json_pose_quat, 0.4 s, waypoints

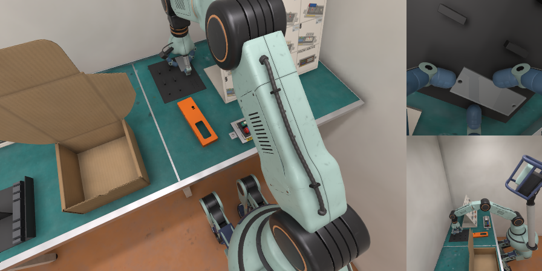R 633 8 4, 1 0 -100, 100 -4 1, 46, tips 0 -31 133, 27 15 132, -27 15 133. Base. Head -25 63. Camera 63 184 547, 41 -19 -89, -42 -91 0
{"arm": {"position": [0.633, 0.008, 0.004], "rotation": [0.002, 0.723, 0.691, 0.002], "gripper": 0.046, "thumb": [0.000, -0.031, 0.133], "index": [0.027, 0.015, 0.132], "middle": [-0.027, 0.015, 0.133]}, "base": [0.000, 0.000, 0.000], "head": [-0.432, 1.100]}

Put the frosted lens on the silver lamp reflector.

{"arm": {"position": [0.633, 0.008, 0.002], "gripper": 0.032, "thumb": [0.000, -0.024, 0.133], "index": [0.021, 0.012, 0.132], "middle": [-0.021, 0.012, 0.132]}}
